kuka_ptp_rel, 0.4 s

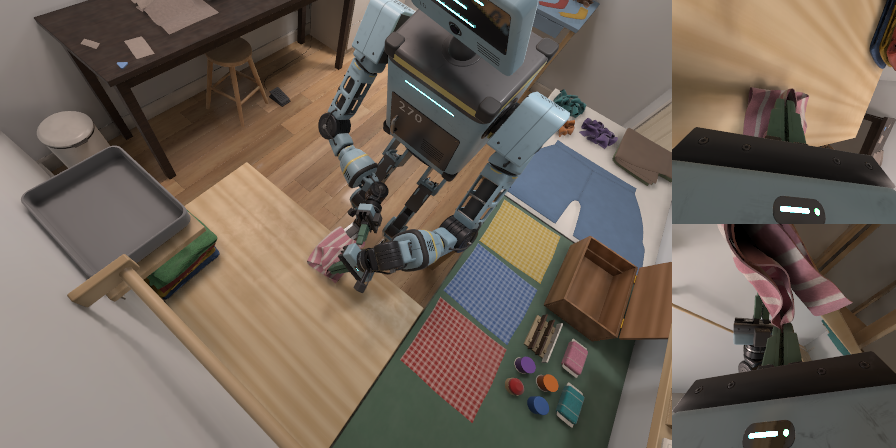R joints 45 10 -83 91 -70 -54 -144, 434 104 808, 90 44 -1, -22 44 -87, 3. L joints 46 12 -19 94 38 -79 35, 568 110 813, 38 -48 -79, 9 -83 55, 2. Torso joints 441. Base. Camera 879 252 1709, -42 -24 -87, -70 70 14

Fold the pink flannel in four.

R: PTP_REL {A1 0.98, A2 -0.69, A3 -1.77, A4 -1.85, A5 0.03, A6 -1.04, A7 -3.35}
R: GRIP(1.0)
L: PTP_REL {A1 -1.17, A2 0.37, A3 0.95, A4 -0.65, A5 1.57, A6 2.02, A7 -1.61}
L: GRIP(0.0)
